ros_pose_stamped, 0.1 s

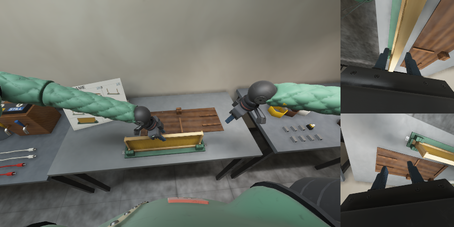R 486 -387 285, 19 9 -98, -45 89 0, 50. L 505 -32 172, -3 -44 -90, 100 -7 0, 41. Head -9 50. Camera 138 -16 808, 63 -10 -77, -15 -99 0
right_pose: {position: {x: 0.4858, y: -0.3870, z: 0.2846}, orientation: {x: -0.230, y: 0.968, z: 0.024, w: 0.102}}
right_gripper: {position: 0.0498}
left_pose: {position: {x: 0.5048, y: -0.0323, z: 0.1723}, orientation: {x: 0.712, y: 0.665, z: -0.166, w: 0.154}}
left_gripper: {position: 0.0412}
head: {pan: -0.153, tilt: 0.873}

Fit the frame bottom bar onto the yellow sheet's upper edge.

right_pose: {position: {x: 0.4857, y: -0.3870, z: 0.2847}, orientation: {x: -0.230, y: 0.968, z: 0.024, w: 0.102}}
left_pose: {position: {x: 0.5059, y: -0.0220, z: 0.2121}, orientation: {x: 0.712, y: 0.665, z: -0.165, w: 0.154}}
